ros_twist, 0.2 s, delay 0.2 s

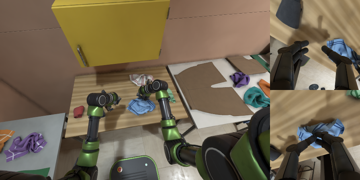R 554 -139 898, 16 7 -98, -35 -93 -12, 0, tips 0 -5 143, 12 6 145, -12 5 145. L 505 75 930, 16 0 -99, 54 -83 9, 34, tips 0 26 145, 12 -25 147, -12 -25 147. Base. Head -9 54. Camera 105 -11 1654, 57 -9 -82, -15 -99 0

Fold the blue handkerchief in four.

right_twist: {linear: {x: 0.044, y: -0.104, z: -0.012}, angular: {x: -0.08, y: -0.09, z: 0.06}}
right_gripper: {position: 0.000}
right_thumb: {thumb_x: 0.000, thumb_y: 0.000, thumb_z: 0.000}
right_index: {index_x: 0.000, index_y: 0.000, index_z: 0.000}
right_middle: {middle_x: 0.000, middle_y: 0.000, middle_z: 0.000}
left_twist: {linear: {x: 0.022, y: -0.089, z: -0.061}, angular: {x: -0.03, y: 0.15, z: 0.33}}
left_gripper: {position: 0.034}
left_thumb: {thumb_x: 0.000, thumb_y: 0.014, thumb_z: 0.004}
left_index: {index_x: 0.000, index_y: -0.015, index_z: 0.004}
left_middle: {middle_x: 0.000, middle_y: -0.010, middle_z: 0.009}
cmd_vel: {linear: {x: 0.000, y: 0.000}, angular: {z: 0.00}}
head: {pan: 0.00, tilt: 0.00}
